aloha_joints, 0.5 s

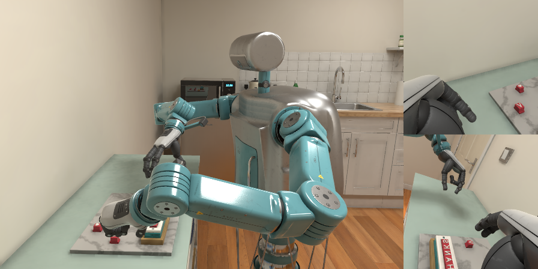R joints 92 21 -78 122 53 -68 70, 419 83 156, -4 31 -95, 79 59 16, 96, tips 15 -24 116, 21 118 117, 4 118 118. L joints 55 62 -26 82 103 -74 1, 544 358 131, -16 -56 -82, -96 27 0, 16, tips 15 -25 125, 15 -69 126, 7 -43 74. Torso joints 252. Base. Camera 548 998 490, -24 -94 -23, -97 24 1
[0.952, 1.086, -0.458, 1.424, 1.800, -1.285, 0.017, 0.17, 0.015, -0.025, 0.125, 0.015, -0.069, 0.126, 0.007, -0.043, 0.074, 1.606, 0.375, -1.363, 2.132, 0.922, -1.182, 1.228, 1.00, 0.015, -0.024, 0.116, 0.021, 0.118, 0.117, 0.004, 0.118, 0.118, 0.252, 0.000, 0.000, 0.000]

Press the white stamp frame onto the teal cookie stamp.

done
